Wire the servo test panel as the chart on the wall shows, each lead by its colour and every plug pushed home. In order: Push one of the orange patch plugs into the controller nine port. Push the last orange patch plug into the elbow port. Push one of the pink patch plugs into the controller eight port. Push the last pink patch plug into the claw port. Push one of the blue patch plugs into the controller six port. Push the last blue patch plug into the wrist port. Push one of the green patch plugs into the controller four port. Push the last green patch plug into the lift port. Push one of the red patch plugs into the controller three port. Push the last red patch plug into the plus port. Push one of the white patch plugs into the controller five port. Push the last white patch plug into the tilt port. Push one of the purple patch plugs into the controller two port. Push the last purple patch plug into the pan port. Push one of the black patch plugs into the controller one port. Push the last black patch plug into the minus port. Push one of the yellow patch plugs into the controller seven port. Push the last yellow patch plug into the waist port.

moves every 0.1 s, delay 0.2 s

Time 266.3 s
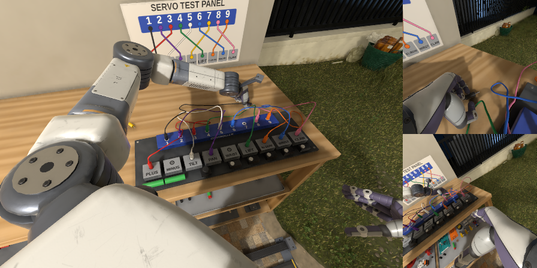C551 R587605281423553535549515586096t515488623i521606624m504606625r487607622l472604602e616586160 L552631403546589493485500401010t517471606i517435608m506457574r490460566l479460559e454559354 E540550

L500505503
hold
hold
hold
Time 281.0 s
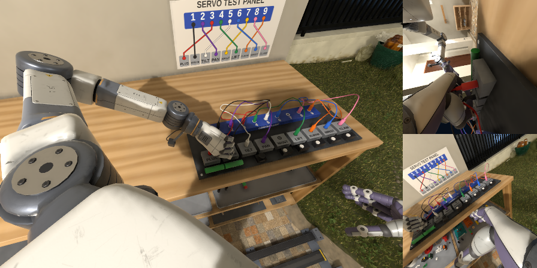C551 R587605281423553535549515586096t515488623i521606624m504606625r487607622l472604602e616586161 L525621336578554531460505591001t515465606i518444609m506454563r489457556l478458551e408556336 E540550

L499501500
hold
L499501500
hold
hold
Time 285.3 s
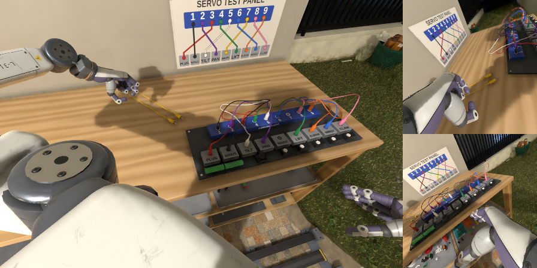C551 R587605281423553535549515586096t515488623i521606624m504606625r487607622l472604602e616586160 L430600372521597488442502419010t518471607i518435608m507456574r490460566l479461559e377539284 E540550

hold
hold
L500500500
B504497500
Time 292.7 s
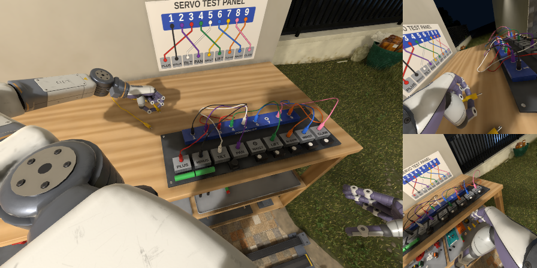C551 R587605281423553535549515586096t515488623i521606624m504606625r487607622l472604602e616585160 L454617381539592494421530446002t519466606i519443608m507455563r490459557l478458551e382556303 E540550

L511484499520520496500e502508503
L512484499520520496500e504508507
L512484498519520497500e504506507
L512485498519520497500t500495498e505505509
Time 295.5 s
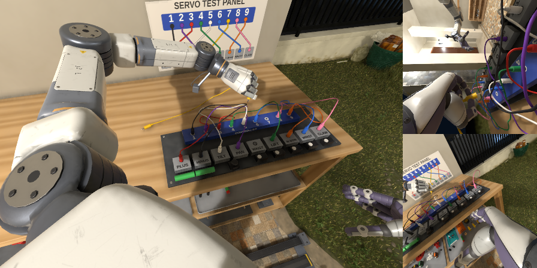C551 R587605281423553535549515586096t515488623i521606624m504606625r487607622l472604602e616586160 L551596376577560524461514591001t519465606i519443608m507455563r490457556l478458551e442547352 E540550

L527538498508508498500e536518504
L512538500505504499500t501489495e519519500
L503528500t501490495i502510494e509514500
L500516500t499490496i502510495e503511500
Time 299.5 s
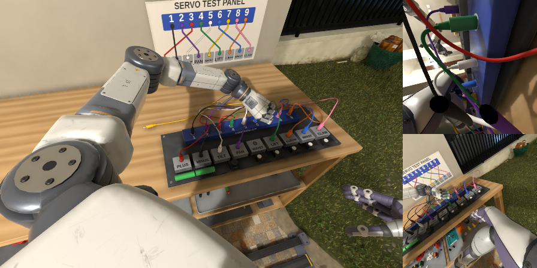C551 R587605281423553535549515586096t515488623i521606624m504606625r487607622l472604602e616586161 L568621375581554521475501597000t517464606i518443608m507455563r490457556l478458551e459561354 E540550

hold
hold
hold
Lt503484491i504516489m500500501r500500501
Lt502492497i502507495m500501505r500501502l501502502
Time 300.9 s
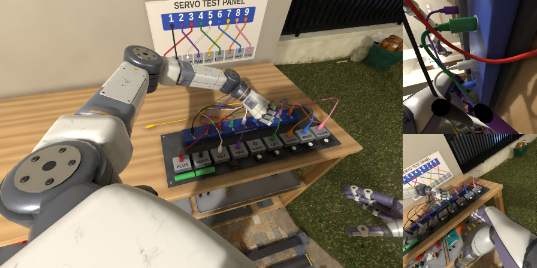C551 R587605281423553535549515586096t515488623i521606624m504606625r487607622l472604602e616585160 L567621374581555521475501597012t517472607i518435608m507457574r490460566l478461558e458560354 E540550

L495480499
L497468500499498500500
L495457500497496500500
L483453499494493501500
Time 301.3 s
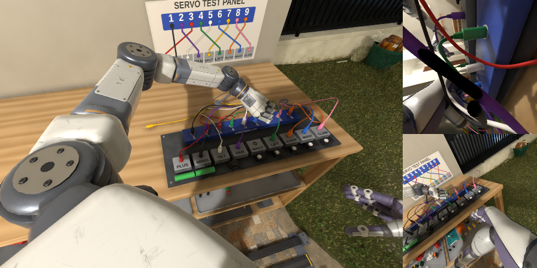C551 R587605281423553535549515586096t515488623i521606624m504606625r487607622l472604602e616585160 L565615374581554521474501597010t517471607i517435608m507457574r490460566l479460559e454555354 E540550

L466459498493491501500e457475493
L451472498492489501500e446481488
L442485498490488502500
L438495498488487502500
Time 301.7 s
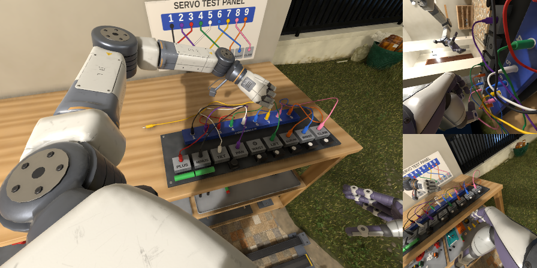C551 R587605281423553535549515586096t515488623i521606624m504606625r487607622l472604602e616586160 L554597373578557526464508593010t517471607i517435608m507457574r490460566l479460559e437546351 E540550

L438500498488486502500
L438501498487484502500
L439500497487483502500
L438500497485481503500
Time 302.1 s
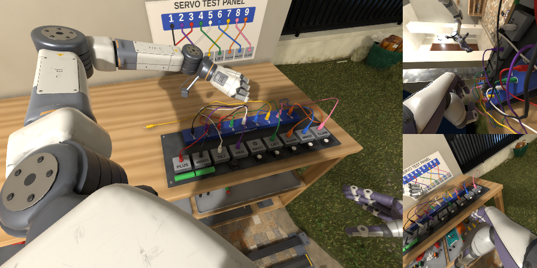C551 R587605281423553535549515586096t515488623i521606624m504606625r487607622l472604602e616585160 L529595372571564531446521581010t517471607i517435608m507457574r490460566l479460559e412547339 E540550

L439500498484480503500
L439501499483479503500
L440500498483479503500
L442500498482478503500
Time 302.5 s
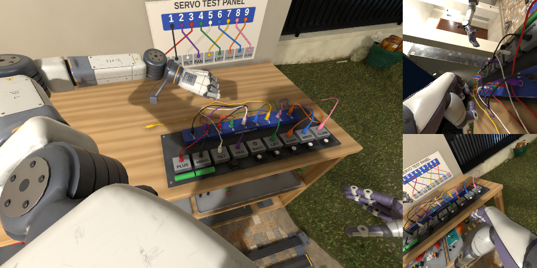C551 R587605281423553535549515586096t515488623i521606624m504606625r487607622l472604602e616585160 L499596371558574534423536552010t517471607i517435608m507457574r490460566l479460559e391557319 E540550

L445500498482478504500
L448500498482478504500
L450501499483478504500
L452501499483477503500
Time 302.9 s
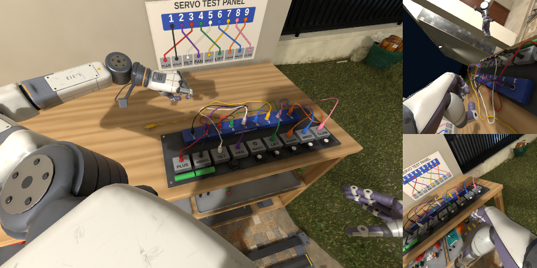C551 R587605281423553535549515586096t515488623i521606624m504606625r487607622l472604602e616585160 L478596369546583531411541520010t517471607i517435608m507457574r490460566l479460559e381561299 E540550

L453500499482477503500
L454500499482478503500
L456501499483478503500e494484474
Re500500501 L457501499483478503500e496482477
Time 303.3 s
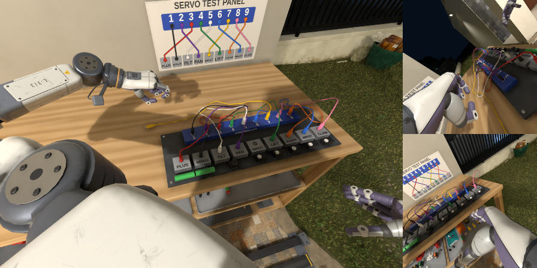C551 R587605281423553535549515586096t515488623i521606624m504606625r487607622l472604602e616585160 L457596368533592522410538480010t517471607i517435608m507457574r490460566l479460559e376556285 E540550

L459501498483478504500e498477482
L459503498482477504500e499475484
L461506499482477503500e500477488
L466512500483479503500
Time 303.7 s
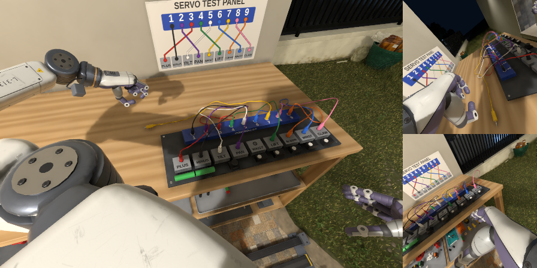C551 R587605281423553535549515586096t515488623i521606624m504606625r487607622l472604602e616586160 L436597366524597505423522440010t517471607i517435608m507457574r490460566l479460559e375547276 E540550

L473519500485480503500
L484522499488484503500
L492521499492490502500
L498516500496495501500
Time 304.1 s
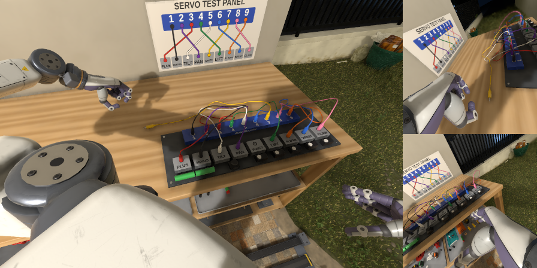C551 R587605281423553535549515586096t515488623i521606624m504606625r487607622l472604602e616586160 L425604365522597491442506419010t517471607i517435608m507457574r490460566l479460559e376539276 E540550

L500508500
hold
hold
hold
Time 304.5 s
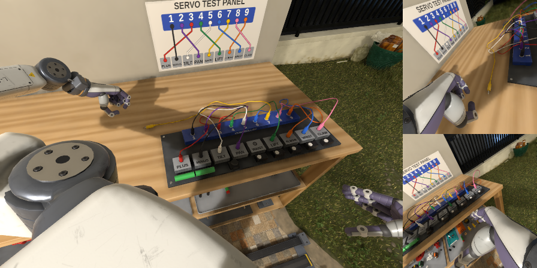C551 R587605281423553535549515586096t515488623i521606624m504606625r487607622l472604602e616586160 L424609365522597487447500415010t517471607i517435608m507457574r490460566l479460559e377538277 E540550

L500492501
L500484501e500498496
L500477500e500497494
L500474499e500496493
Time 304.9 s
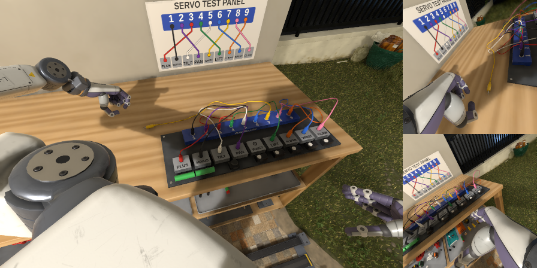C551 R587605281423553535549515586096t515488623i521606624m504606625r487607622l472604602e616586160 L424607365522597487447501415010t517471607i517435608m507457574r490460566l479460559e377537276 E540550

L500475499
L500481500
L500489501
hold
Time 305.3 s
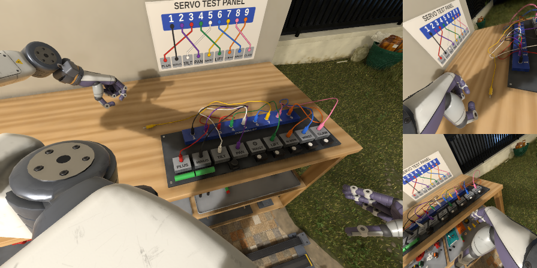C551 R587605281423553535549515586096t515488623i521606624m504606625r487607622l472604602e616586160 L424596365521597488447501415010t517471607i517435608m507457574r490460566l479460559e377535274 E540550

hold
hold
B503498500
B512491500
L501500500 B525482500
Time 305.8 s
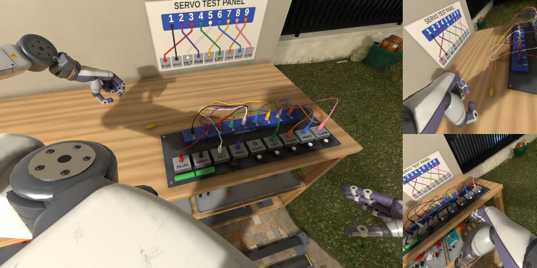C551 R587605281423553535549515586096t515488623i521606624m504606625r487607622l472604602e617586160 L424595365522597487447501415010t517471607i517435608m507457574r490460566l479460559e377535274 E540550

B537474500
B544469499
B547467499
B544470500
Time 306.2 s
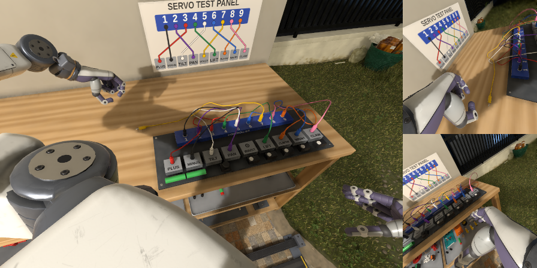C551 R588605281423553535550515586096t515488623i521606624m504606625r487607622l472604602e620586161 L424595365522597487447501415010t517471607i517435608m507457574r490460566l479460559e380535275 E540550

B536475500
B525482500
B512492500
hold
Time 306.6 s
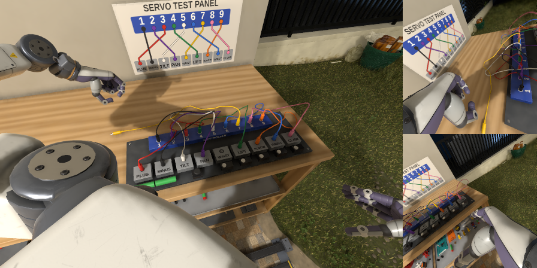C551 R587605281423553535549515586096t515488623i521606624m504606625r487607622l472604602e617585160 L424595364521597487447500415010t517471607i517435608m507457574r490460566l479460559e377534274 E540550

hold
hold
hold
hold
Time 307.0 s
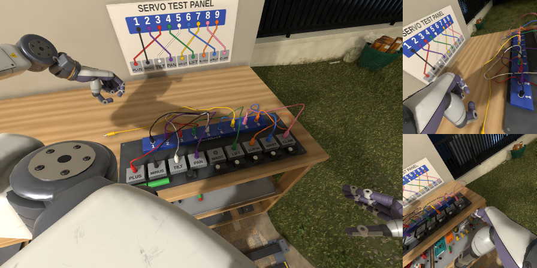C551 R588605281423553535549515586096t515488623i521606624m504606625r487607622l472604602e617586160 L424595365522597487447501415010t517471607i517435608m507457574r490460566l479460559e378535274 E540550

hold
hold
hold
L500500500
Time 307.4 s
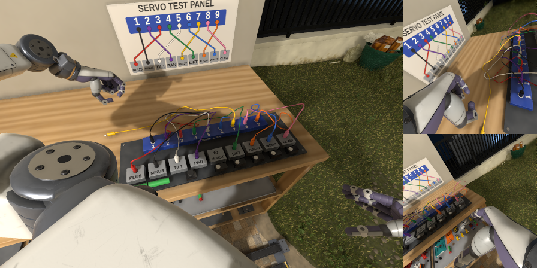C551 R587605281423553535549515586096t515488623i521606624m504606625r487607622l472604602e616586160 L424595365521597487447501415010t517471607i517435608m507457574r490460566l479460559e377535274 E540550

L499500500500501502500
L496500500500503503500
L493500500500506505500e502492504
L491500500500508507500e504487507
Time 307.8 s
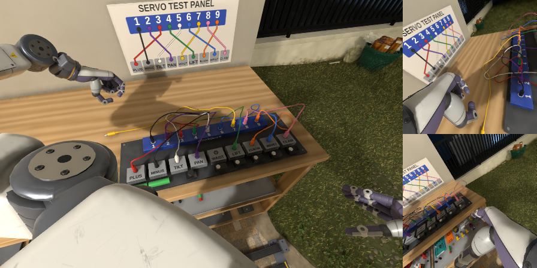C551 R587605281423553535549515586096t515488623i521606624m504606625r487607622l472604602e616586160 L423595365520597487446500416010t517471607i517435608m507457574r490460566l479460559e377534275 E540550

L490499500500510509500e505484508
L489498501500512510500e506484511
L487498501499514511500e507482513
L487498502499516512500e509481515
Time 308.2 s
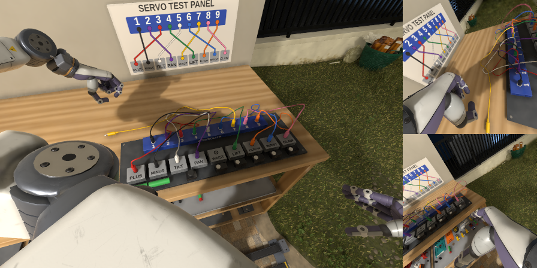C551 R587605281423553535549515586096t515488623i521606624m504606625r487607622l472604602e616586160 L418594365505599485435492424010t517471607i517435608m507457574r490460566l479460559e379528278 E540550

L487497502499518513500e511480517
L487496503498521513500e512480520
L488495504497523512500e514480522
L489496505496524512500e515481524
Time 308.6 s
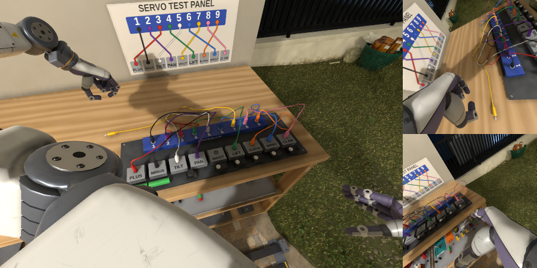C551 R587605281423553535549515586096t515488623i521606624m504606625r487607622l472604602e616585160 L413593365486598484422480440010t517471607i517435608m507457574r490460566l479460559e383520285 E540550

L492496505495525511500e516484525
L494496506494527509500e518485527
L496497507493528507500e519488529
L498499508492528506500e520490529
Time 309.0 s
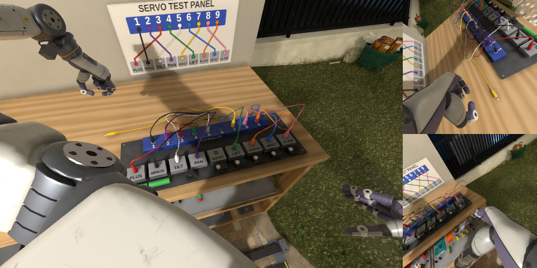C551 R587605281423553535549515586096t515488623i521606624m504606625r487607622l472604602e616586160 L408591367465593487411463473010t517471607i517435608m507457574r490460566l479460559e390513296 E540550

L500500508492528504500e520493529
L503502507491529502500e520496529
L505504507490528500500e520499529
L506506507490527499500e519502528
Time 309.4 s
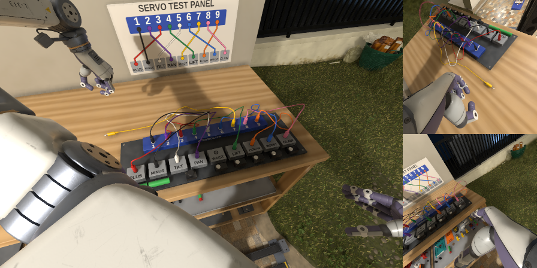C551 R587605281423553535549515586096t515488623i521606624m504606625r487607622l472604602e616585160 L407591370455589493411456515010t517471607i517435608m507457574r490460566l479460559e398510308 E540550

L506507506490526497500e518504526
L507508505489524495500e517506525
L507510504489522494500e516508523
L507511503490520493500e515509521
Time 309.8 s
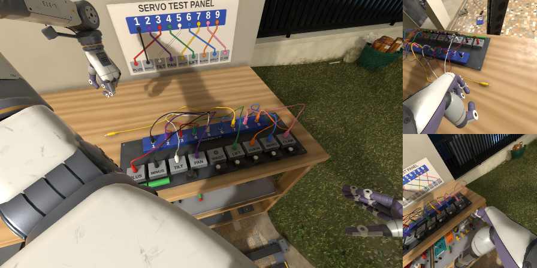C551 R587605281423553535549515586096t515488623i521606624m504606625r487607622l472604602e616586160 L410594374457590498426466558010t517471607i517435608m507457574r490460566l479460559e405511319 E540550

L507511501490519493500e513510518
L506510501491517493500e511510516
L506510500492514492500e509510514
L505509500493512493500e508509512
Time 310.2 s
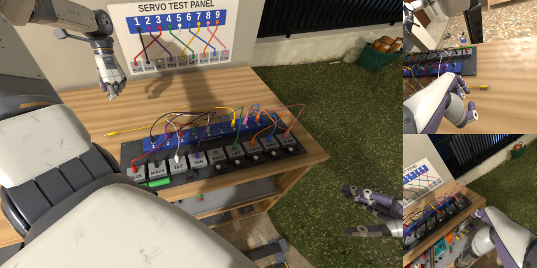C551 R587605281423553535549515586096t515488623i521606624m504606625r487607622l472604602e616586160 L413598374465593496441481578010t517471607i517435608m507457574r490460566l479460559e410515327 E540550

L504508499494510493500e507509511
L504507499494508494500e506508508
L503505499496506496500e504506506
L502503499497505497500e502504504
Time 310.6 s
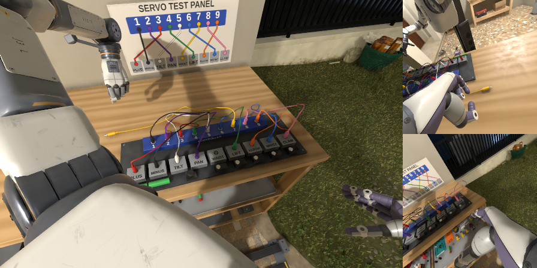C551 R587605281423553535549515586096t515488623i521606624m504606625r487607622l472604602e616586160 L415602374474596492453495588010t517471607i517435608m507457574r490460566l479460559e413519332 E540550

L501502500
L500501500
L499500500500500500500
hold
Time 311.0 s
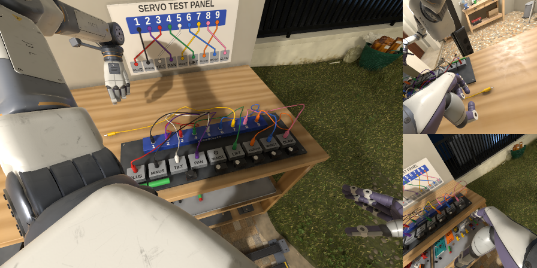C551 R587605281423553535549515586096t515488623i521606624m504606625r487607622l472604602e616586160 L416603374477597490458500591010t517471607i517435608m507457574r490460566l479460559e414520333 E540550

L500500500
L499501499
L492504495499501502500
L483508490498503505500
L480519484497504507500
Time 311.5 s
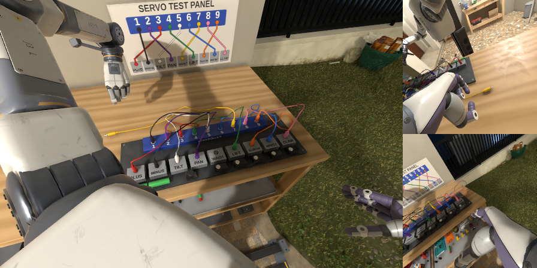C551 R587605281423553535549515586096t515488623i521606624m504606625r487607622l472604602e616586160 L415603373477597489458500591010t517471607i517435608m507457574r490460566l479460559e413520333 E540550

L481530479497505509500
L489539477496505510500
L497542477496506510500
L502540480497504508500
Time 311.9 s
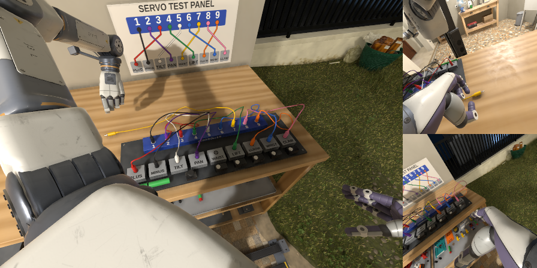C551 R587605281423553535549515586096t515488623i521606624m504606625r487607622l472604602e616586160 L407613366466593487464500593010t517471607i517435608m507457574r490460566l479460559e413523333 E540550

L504534484499503505500
L505526489500501502500
L504519491
L503514494500500500500
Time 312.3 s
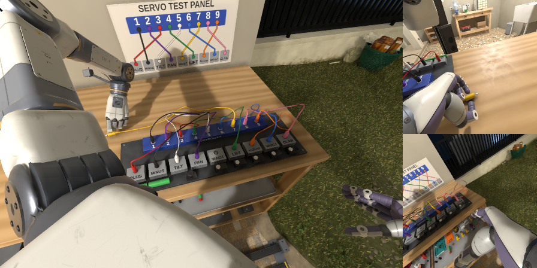C551 R587605281423553535549515586096t515488623i521606624m504606625r487607622l472604602e616586160 L408628358456588486469500595010t517471607i517435608m507457574r490460566l479460559e414529337 E540550

L501510495
L501505498
hold
hold
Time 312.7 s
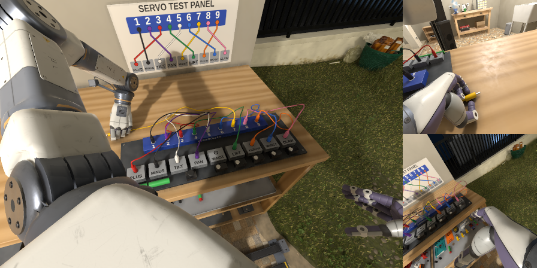C551 R587605281423553535549515586096t515488623i521606624m504606625r487607622l472604602e616586160 L409633356455588486470500595010t518471606i518436607m507457574r490460566l479460559e414531338 E540550

Lt499496500i500504501
hold
Lt499496500
Lt499497500i500504500
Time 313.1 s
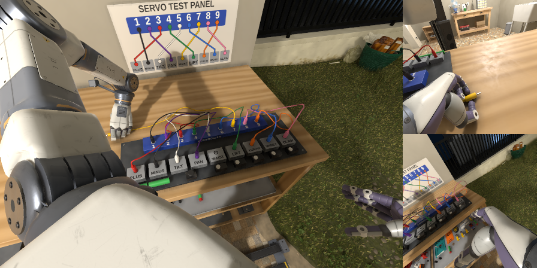C551 R587605281423553535549515586096t515488623i521606624m504606625r487607622l472604602e616586161 L409633356455588486469500595006t518468606i518439607m507457574r490460566l479460559e414531338 E540550

Li500504500
Lt499497500i500504500
Lt499500500i500501500
Lt500495497i501505497m500500498r500499498l500500499
